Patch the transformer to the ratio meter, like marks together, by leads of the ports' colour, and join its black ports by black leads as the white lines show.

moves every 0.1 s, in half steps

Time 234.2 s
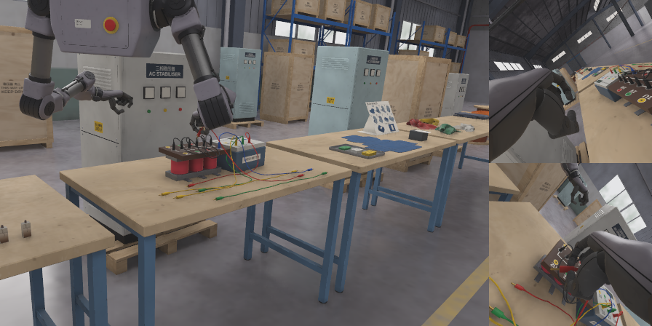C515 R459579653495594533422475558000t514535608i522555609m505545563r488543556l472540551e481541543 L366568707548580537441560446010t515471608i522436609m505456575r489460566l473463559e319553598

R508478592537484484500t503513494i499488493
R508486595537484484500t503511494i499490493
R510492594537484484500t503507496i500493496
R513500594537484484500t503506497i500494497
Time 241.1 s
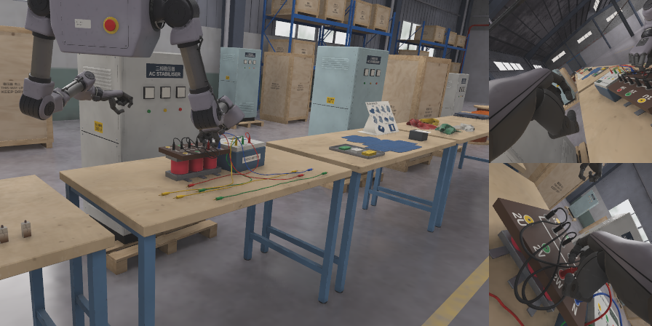C515 R464599694492592539411476539011t516529608i523565609m505543572r489540567l473538559e470551592 L366568707548580537441560446010t515471608i522436609m505456575r489460566l473463559e319553598

R506426472499502501500i500499501m500501504r500500501
R510414468497502503500m500501501r500500498
R512408461494504506500i500499500
R518420447487506507500
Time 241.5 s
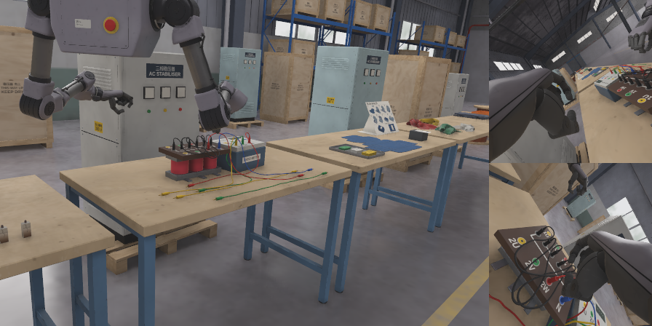C515 R466581686491593536413475543010t516529608i522564610m505544575r489540566l473538559e478550583 L366568707548580537441560446010t515471608i522436609m505456575r489460566l473463559e319553598

R522434431480508508500
R528466417473512512500
R531496409467514515500
R534522409467516515500
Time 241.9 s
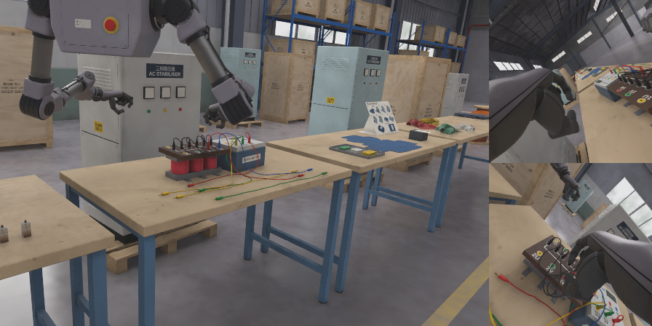C515 R472575667486597517419479555010t516529608i522564610m505544575r489540566l473538559e496540569 L366568707548580537441560446010t515471608i522436609m505456575r489460566l473463559e319553598

R532536413469518514500
R532548413467520512500
R530556418470520509500
R530562421472520508500
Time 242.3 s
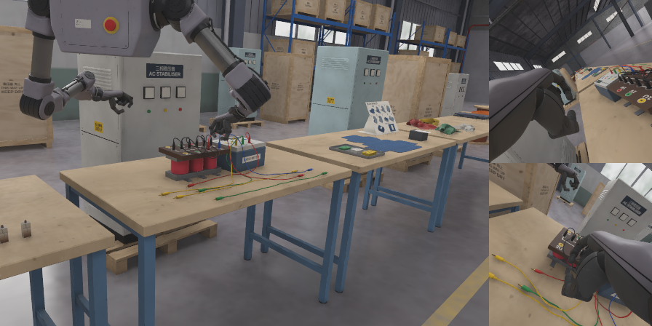C515 R479586648479598497431487571010t516529608i522564610m505544575r489540566l473538559e508527556 L366568707548580537441560446010t515471608i522436609m505456575r489460566l473463559e319553598

R529566424473522507500
R527570430476522504500
R524576432477520502500
R522582437477520502500
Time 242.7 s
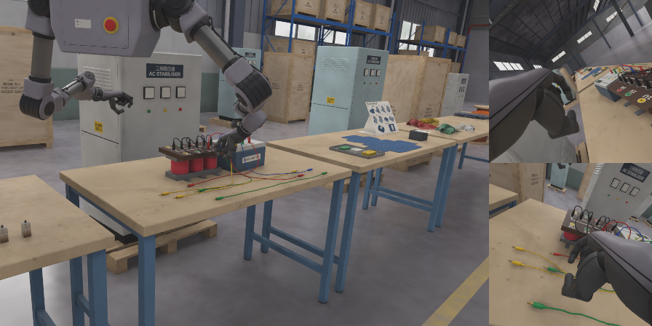C515 R483600634474595485442497581010t516529608i522564610m505544575r489540566l473538559e508523548 L366568707548580537441560446010t515471608i522436609m505456575r489460566l473463559e319553598

R522584445480518500500
R519590451482514501500
R515592458482512504500
R512584472486506505500
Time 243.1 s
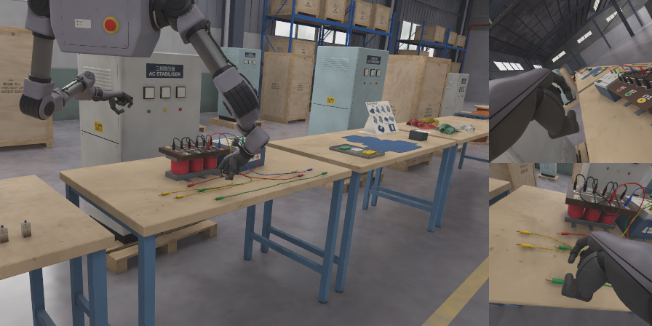C515 R487619622469592475452508587010t516529608i522564610m505544575r489540566l473538559e499532547 L366568707548580537441560446010t515471608i522436609m505456575r489460566l473463559e319553598

R507576482487502507500
R504560490490498507500
R501544496493496507500
R500524500497496506500
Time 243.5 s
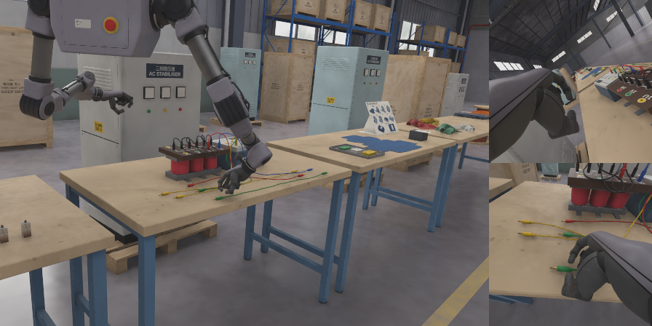C515 R488633619463587467450511586010t516529608i522564610m505544575r489540566l473538559e492540556 L366568707548580537441560446010t515471608i522436609m505456575r489460566l473463559e319553598

R501508501
hold
R500500500
R497502500
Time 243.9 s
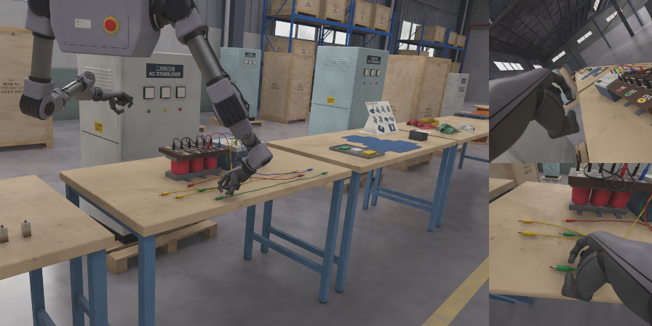C515 R488633619463587467450511586010t516529608i522564610m505544575r489540566l473538559e492541558 L366568707548580537441560446010t515471608i522436609m505456575r489460566l473463559e319553598

R487514504
R477528508
R480534508
R491528503
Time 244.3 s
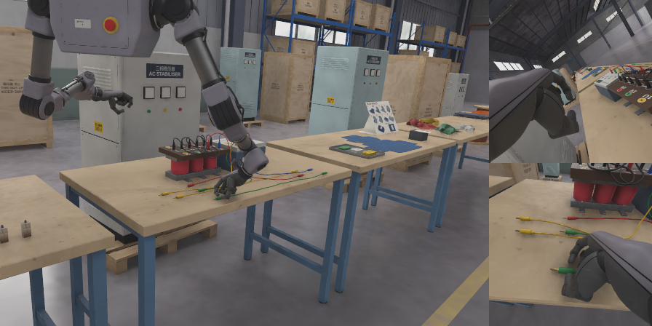C515 R485639620463587467450511586010t516529608i522564610m505544575r489540566l473538559e488544561 L366568707548580537441560446010t515471608i522436609m505456575r489460566l473463559e319553598

R500516500
hold
hold
hold
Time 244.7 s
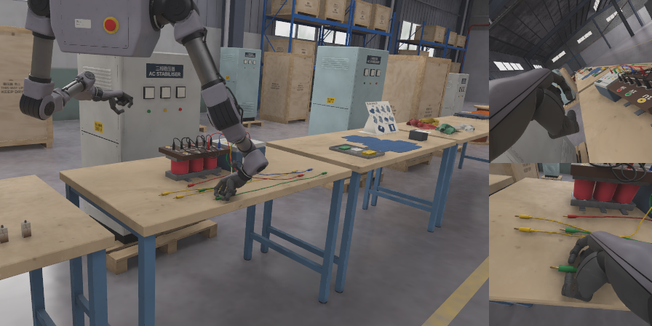C515 R484640620463587468450511586010t516529608i522563609m505544575r489540566l473538559e487545563 L366568707548580537441560446010t515471608i522436609m505456575r489460566l473463559e319553598

hold
Rt500501500
Ri500499500
Rt500504500i500496500
Rt500504500
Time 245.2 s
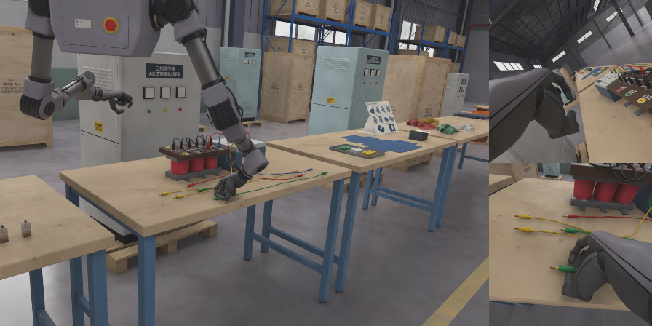C515 R484640620463587468450511586009t516530608i522562609m505544575r489540566l473538559e487545562 L366568707548580537441560446010t515471608i522436609m505456575r489460566l473463559e319553598

R501502499t500504500i500496500
Ri500496500
Rt499502500i499496500
Rt499502500i499496500
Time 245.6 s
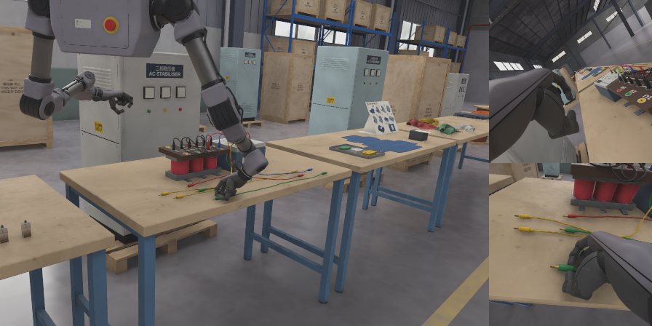C515 R485640620463587468450511586003t516533608i522558609m505544575r489540566l473538559e487545562 L366568707548580537441560446010t515471608i522436609m505456575r489460566l473463559e319553598

Rt500501499i500498499
Rt500507497i499493496m500500497r500500498l500500498
Rt501512495i499489493r500500497
Rt501514494i499488493m500500497r500500497l500500497
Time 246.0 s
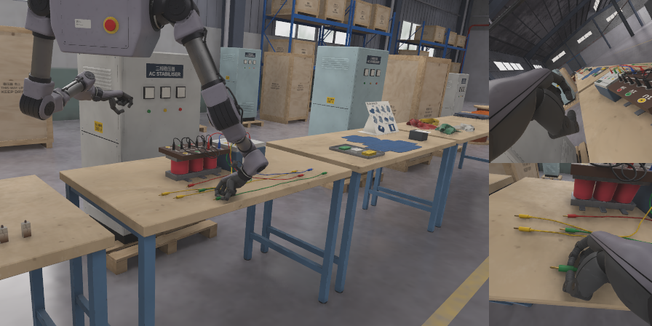C515 R485640620464587467450511586001t516534607i522555608m505544572r489540564l473538558e487545563 L366568707548580537441560446010t515471608i522436609m505456575r489460566l473463559e319553598

R501496499i499488493m500500497r500500497
R500492500m500500497r500500497l500500498
R501484501t502511495i499490494m500500497r500500497l500500498
R501478501t503507497i500494497m500500497r500500497l500500498
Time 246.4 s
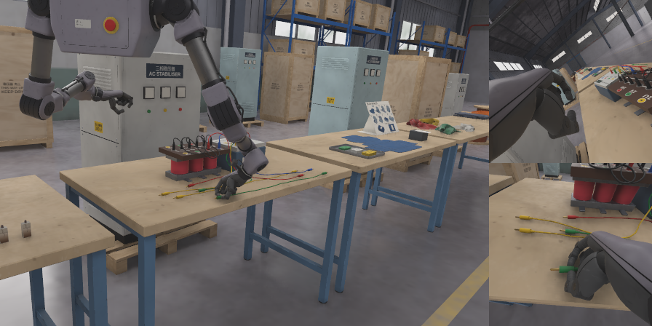C515 R485638620464587467450511586000t513535608i522555608m505544569r489540560l473538555e488544561 L366568707548580537441560446010t515471608i522436609m505456575r489460566l473463559e319553598

R501484499t503505498i500495498m500500497r500501497l500501498
Rm500500497r500501497l500501498
Rm500500497l500501498
Rm500500497r500501498l500501498
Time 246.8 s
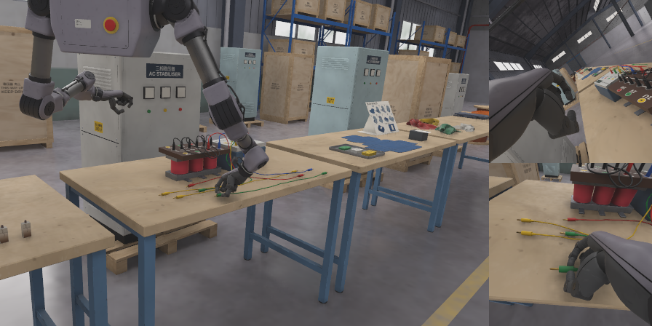C515 R485636620464587467450511586000t515534608i522555609m505544565r488541557l473539553e488543560 L366568707548580537441560446010t515471608i522436609m505456575r489460566l473463559e319553598

R500496500
R499480501
R500458503
R499438504
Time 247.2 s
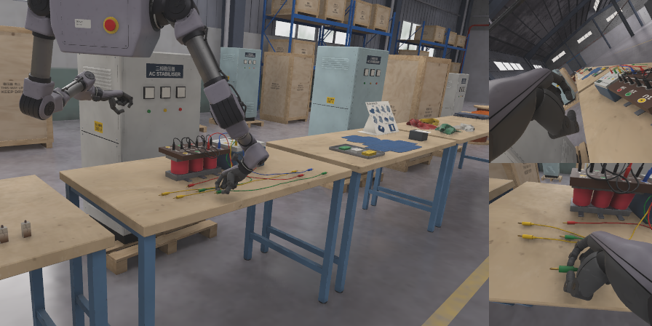C515 R485632621464587467450511586000t515534608i522555609m505544563r488542556l472540551e491541557 L366568707548580537441560446010t515471608i522436609m505456575r489460566l473463559e319553598

R496422510501498499500
R490408518510492499500t501508497i499493496m500501499r500501500l500501499
R487398524518486499500t501509496i499492495
R484398529525482498500t502510495i499491494
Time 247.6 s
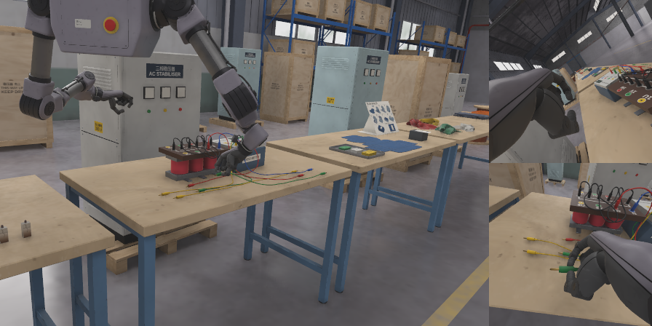C515 R483613624467590472445506583000t514535608i522555609m505545562r488543556l472540551e501531549 L366568707548580537441560446010t515471608i522436609m505456575r489460566l473463559e319553598

R478400535531480498500t503511495i499490494
R475406541534476498500t503513494i499489493
R475414543535476496500i499488493
R475422546537476498500t503514494i499487493
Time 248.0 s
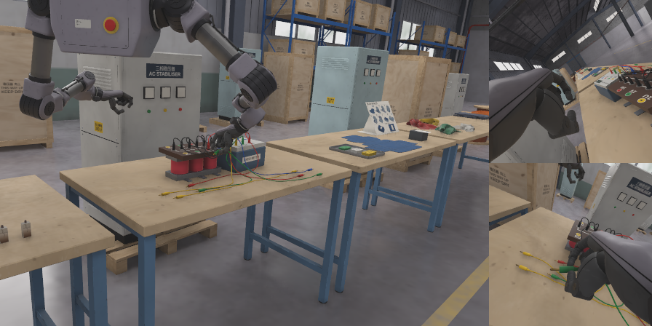C515 R478592634474596489432489572000t513535608i522555609m505545562r488543556l472541551e513518548 L366568707548580537441560446010t515471608i522436609m505456575r489460566l473463559e319553598

R474432545535476496500
R472440549535476496500
R472446549535476496500
R472452552535474496500
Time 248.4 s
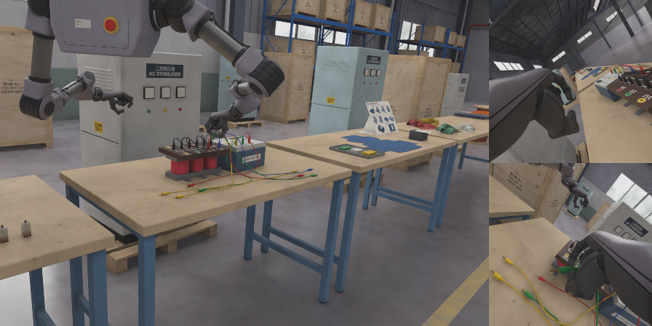C515 R473580643477597508421476556000t513535608i522554609m505545562r488543556l472541551e517514552 L366568707548580537441560446010t515471608i522436609m505456575r489460566l473463559e319553598

R474458551535476496500
R469464552535476496500
R469468552535476496500
R469474555535476496500
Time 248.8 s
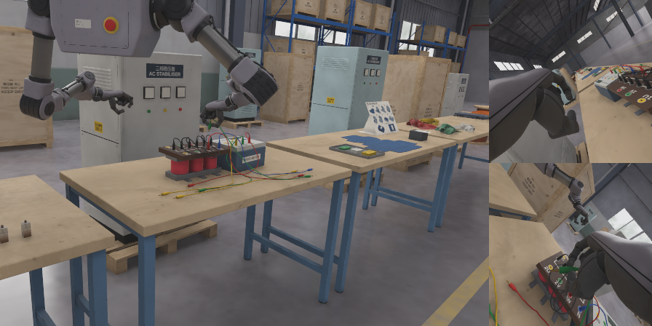C515 R467571656476592531411467530000t513535608i522554609m505545562r488543556l472541551e512523557 L366568707548580537441560446010t515471608i522436609m505456575r489460566l473463559e319553598

R471480556537476495500t505512494i499489492
R471488553535476496500t505514493i499487491
R471494553535476496500t504512494i499489493
R471502556535476493500t504508497i500493496
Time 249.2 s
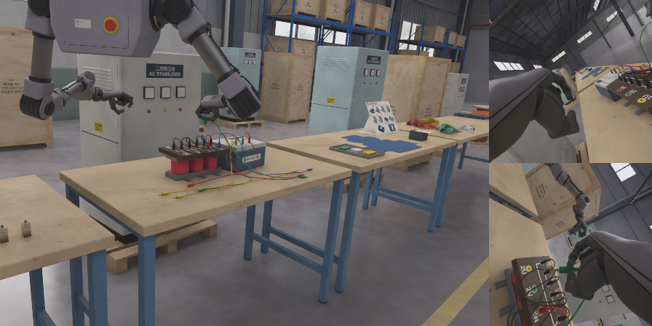C515 R460567669472582550406465504000t513535608i522554609m505545562r488543556l472541551e501537566 L366568707548580537441560446010t515471608i522436609m505456575r489460566l473463559e319553598

R471512553534476495500t504506497i500494496
R471526556535476493500
R472542555534478495500
R472566549523484498500t502508497
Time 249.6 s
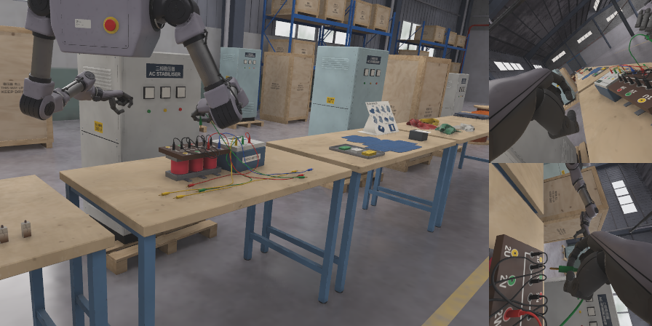C515 R455571680466570563406470481001t515534608i522555609m505545562r488543556l472541551e486547579 L366568707548580537441560446010t515471608i522436609m505456575r489460566l473463559e319553598

R478582541511492497500t502509496i500492495
R487582524t502511495i499491494
R494574511t502512494i499490493
R500558503t503513494i499488493
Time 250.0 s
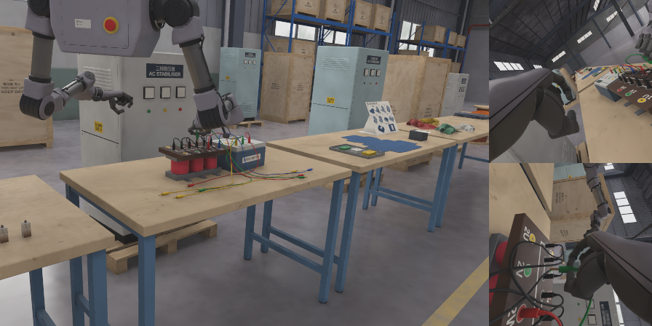C515 R450588688462565566407473474000t514535608i522555609m505545562r488543556l472541551e475550588 L366568707548580537441560446010t515471608i522436609m505456575r489460566l473463559e319553598

R500542500500500500500t503514493i499487492
R500522500t503512494i499489493
R500506500t503508497i500493496
Rt503506498i500494497
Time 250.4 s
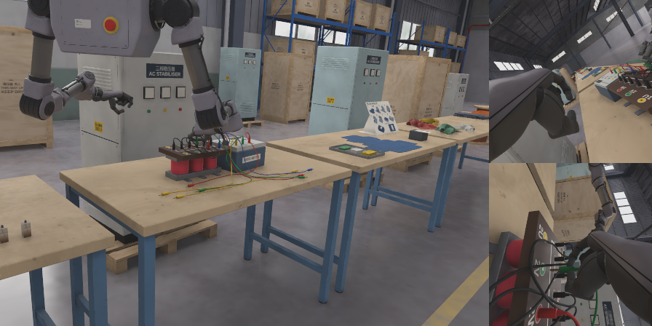C515 R450595688462564567407473473000t513535608i522554609m505545562r488543556l472541551e474551589 L366568707548580537441560446010t515471608i522436609m505456575r489460566l473463559e319553598

hold
hold
Rt502507497
R500502500
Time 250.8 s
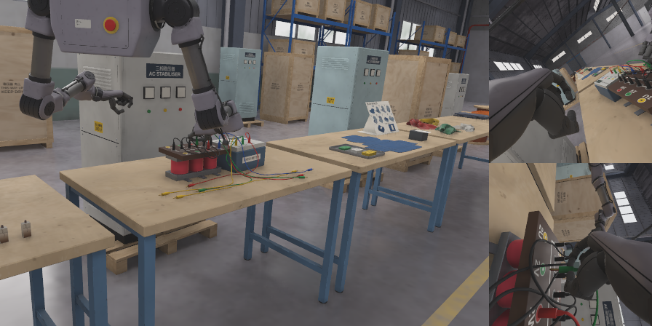C515 R450595688462565566407473474000t514534609i522555610m505545562r488543556l472541551e474551589 L366568707548580537441560446010t515471608i522436609m505456575r489460566l473463559e319553598

R500510497
R501518496
R500516497
R499508501
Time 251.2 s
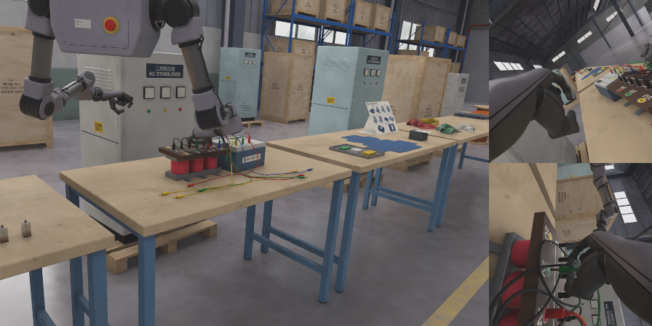C515 R450598687462565566407473474000t514534609i522555610m505545562r488543556l472541551e473551589 L366568707548580537441560446010t515471608i522436609m505456575r489460566l473463559e319553598

R497504503
R497504503
R497504503
R497504503
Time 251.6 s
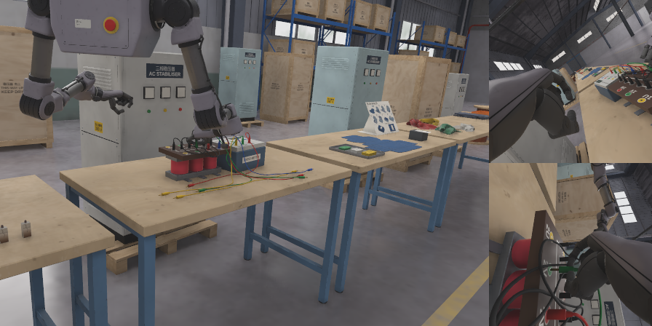C515 R450599688462565566407473474000t514534609i522555610m505545562r488543556l472541551e472551590 L366568707548580537441560446010t515471608i522436609m505456575r489460566l473463559e319553598

R500504500
R503502497
R506502494
R507502493
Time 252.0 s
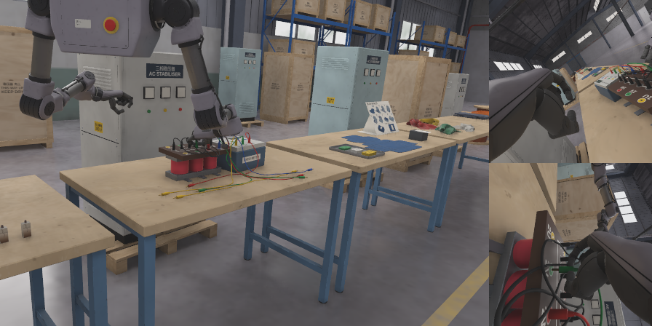C515 R450599688462565566407473474000t514534608i522555610m505545562r488543556l472541551e473551590 L366568707548580537441560446010t515471608i522436609m505456575r489460566l473463559e319553598

R506502494
hold
Rt503509496i499492495
Rt503511495i499491494
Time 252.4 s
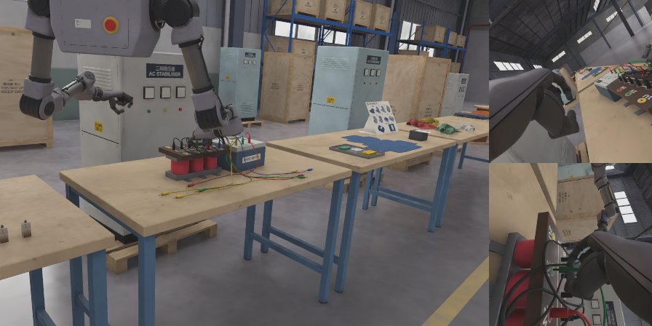C515 R451599687462565566407473474000t514535608i522555610m505545562r488543556l472541551e473551589 L366568707548580537441560446010t515471608i522436609m505456575r489460566l473463559e319553598

R501500499t504514494i499488493
R504500496499500499500t504517491i499485490
R507498493496500499500t505519489i499483488
R506500492492500497500
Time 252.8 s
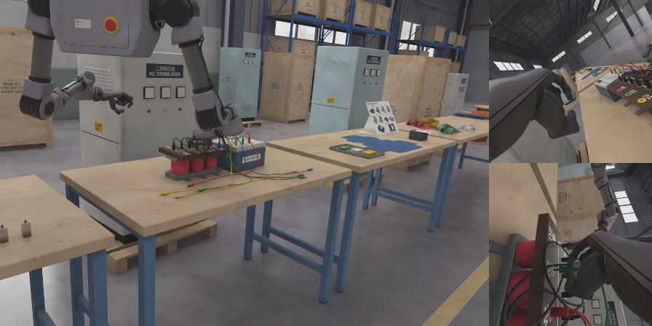C515 R451599686463566566407473474000t513535609i522555610m505545562r488543556l472541551e474551589 L366568707548580537441560446010t515471608i522436609m505456575r489460566l473463559e319553598

R506500494490500496500
R504504496487500496500
R503506500482502495500
R501506501476502493500
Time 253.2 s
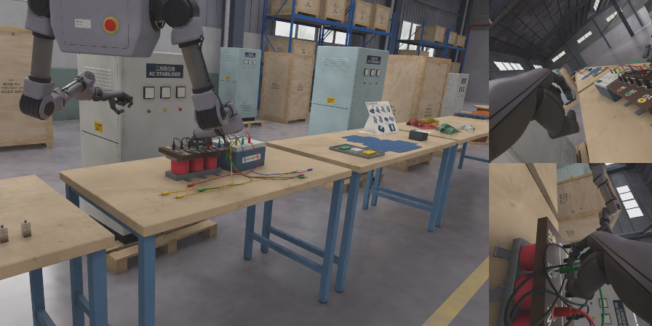C515 R452600686464571560407473476000t512536608i522555610m505545562r488543556l472541551e473551590 L366568707548580537441560446010t515471608i522436609m505456575r489460566l473463559e319553598

R501508499472502491500
R501508499469502491500
R501506499465502490500
R500506500465502490500
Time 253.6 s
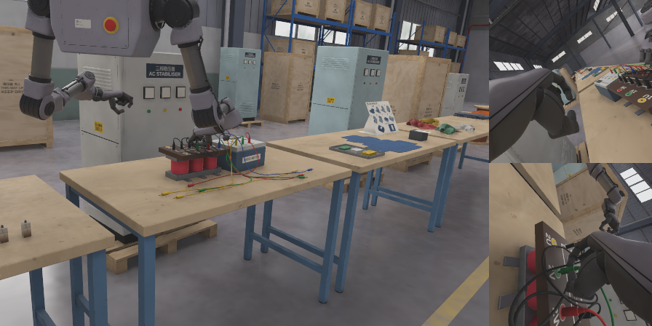C515 R452601686470586542405475484000t511536608i522555610m505545562r488543556l472541551e469550596 L366568707548580537441560446010t515471608i522436609m505456575r489460566l473463559e319553598

R500508500466502491500
R503512494477502494500
R504516490
R504520487
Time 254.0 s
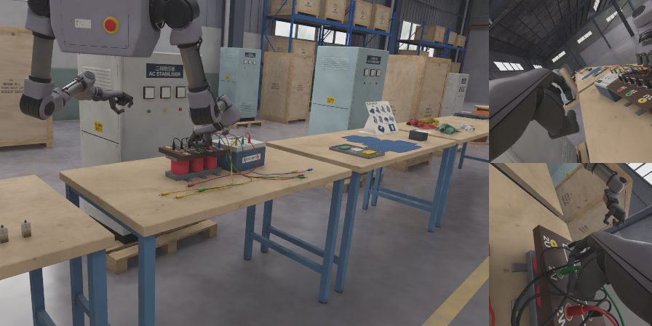C515 R452602686474592529403476489000t510536608i522555610m505545562r488543556l472541551e467550602 L366568708548580537441561446010t515471608i522436609m505456575r489460566l473463559e319553598

R503524489
R503528486
R506530483
R504526485
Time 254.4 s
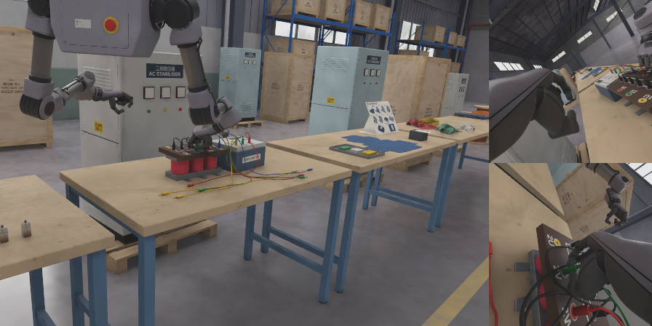C515 R452605685474592530403476489000t509537607i522556610m505545561r488543556l472541551e467550601 L366568708548580537441560446010t515471608i522436609m505456575r489460566l473463559e319553598

hold
hold
hold
hold
R502512493t509515493i499483489m500499502r500500501l500499501
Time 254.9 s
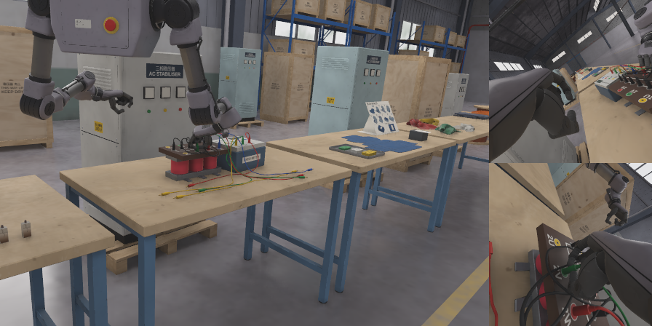C515 R452605685474592530403477489000t509537607i522556610m505546562r488543556l472541551e467550601 L366568708548580537441561446010t515471608i522436609m505456575r489460566l473463559e319553598

R499502499t507506497i499493494m500499505r500498504l500498504
R497500500t506496500i501504498m500498510r500498508l501498506
R500498497t505493501i501508499m500499508r500500507
R507484496501502501500t505492501i501508500m500500508r500499507l500499505
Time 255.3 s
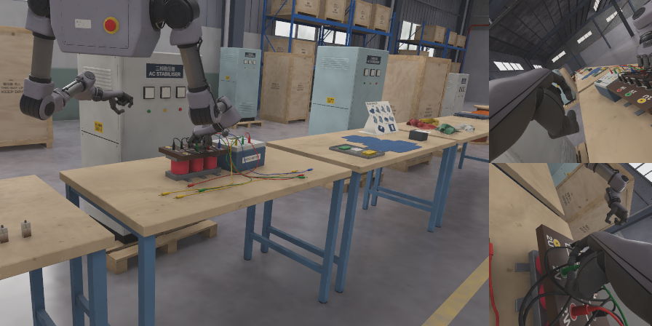C515 R452604685475592528403477489003t514534607i522559609m505543568r489541562l473538556e467550602 L366568707548580537441560446010t515471608i522436609m505456575r489460566l473463559e319553598

R516466496t502495501i501507501m500501509r500499506
R524440499501504501500t500498500i500502500m500501509r500499504
R531418503501506501500m500500503r500500501l500500501
R530406499500506503500m500500499r500500499
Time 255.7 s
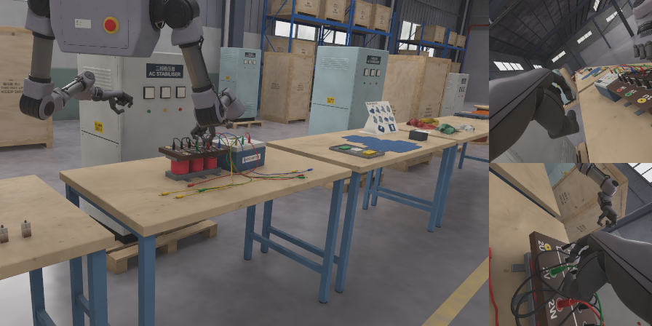C515 R456594685475592530403476491011t516529608i523565609m505544577r489540568l473538559e473549598 L366568707548580537441560446010t515471608i522436609m505456575r489460566l473463559e319553598

R526396492497506503500i500499500m500500497r500500498
R519398476492510500500
R512406461484514501500
R504436441475522502500
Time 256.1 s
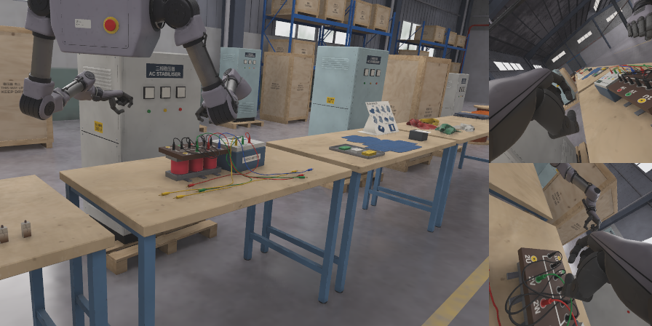C515 R461570680477594527403476501011t515529608i522564609m505544575r489540566l473538559e485545592 L366568707548580537441560446010t515471608i522436609m505456575r489460566l473463559e319553598

R498468426467530501500
R493502424463534502500
R493524429465536504500
R493538435466536505500
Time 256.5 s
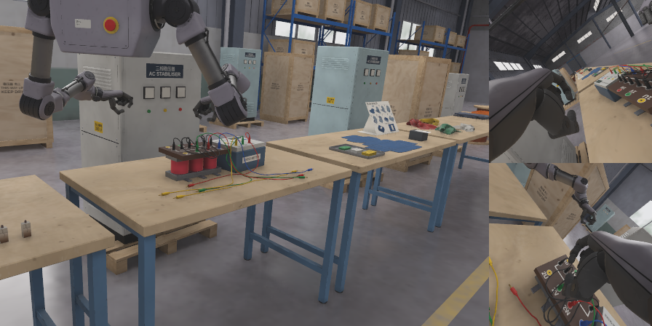C515 R461568665480598509406478527011t515529608i522564609m505544574r489540566l473538559e492543577 L366568707548580537441560446010t515471608i522436609m505456575r489460566l473463559e319553598

R494548436467538504500
R495560435467540504500
R497566433469538505500
R500572436470538504500
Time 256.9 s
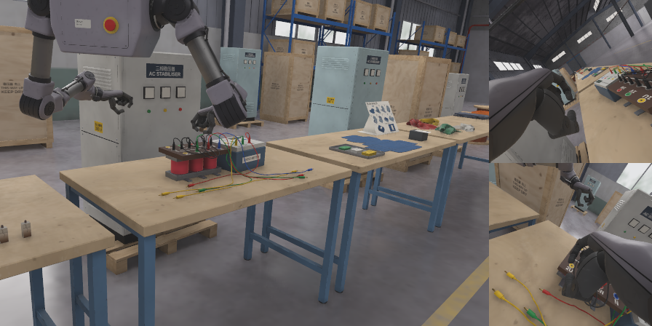C515 R459581648476597489421487560011t515529608i522564609m505544574r489540566l473538559e491542561 L366568707548580537441560446010t515471608i522436609m505456575r489460566l473463559e319553598

R502580436472538502500
R501588435473536501500
R502590436476532501500
R500594439479528501500
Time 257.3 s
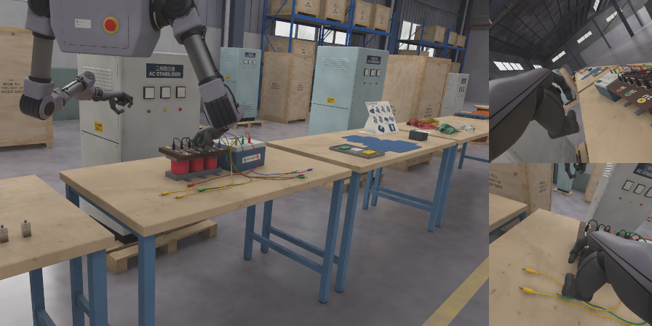C515 R459599634470593477440500580011t515529608i522564609m505544574r489540566l473538559e484541548 L366568707548580537441560446010t515471608i522436609m505456575r489460566l473463559e319553598

R497594445483522500500
R487594449486516500500
R478596452489510500500
R471584461490504501500
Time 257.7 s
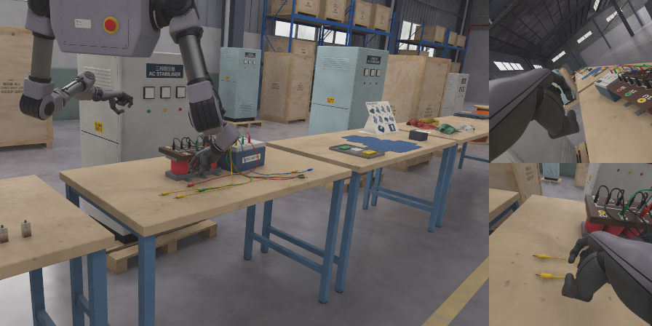C515 R457617624466590472451509587011t515529608i522564609m505544574r489540566l473538559e473544543 L366568707548580537441560446010t515471608i522436609m505456575r489460566l473463559e319553598

R468574470493500501500
R468556481497498503500
R471542487499496504500
R483520494
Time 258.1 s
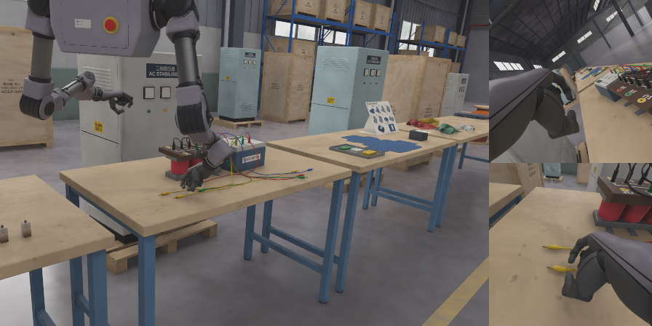C515 R450633617463587467450511586011t515529608i522564609m505544574r489540566l473538559e464548546 L366568707548580537441560446010t515471608i522436609m505456575r489460566l473463559e319553598

R496506499
hold
R500500500
R497502500
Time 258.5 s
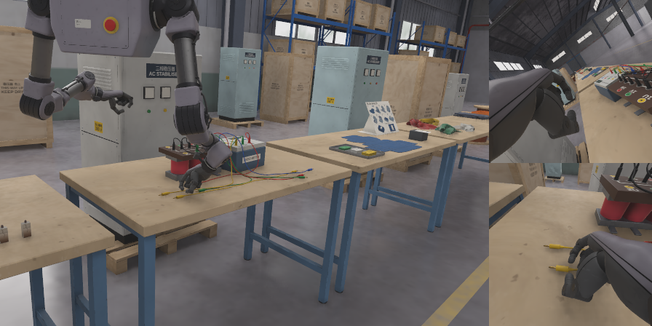C515 R449633617464587467450511586011t515529608i522564609m505544574r489540566l473538559e463548546 L366568707548580537441560446010t515471608i522436609m505456575r489460566l473463559e319553598

R486514503
R476528504
R479532504
R491528503
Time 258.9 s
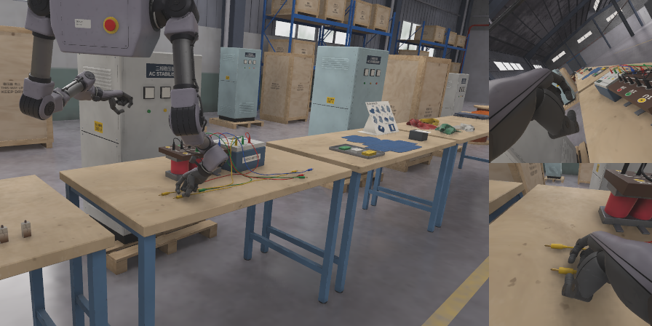C515 R445638618463587467450511586011t515529608i522564609m505544574r489540566l473538559e459550549 L366568707548580537441560446010t515471608i522436609m505456575r489460566l473463559e319553598

R500516500
hold
Ri500500501
Rt500501501
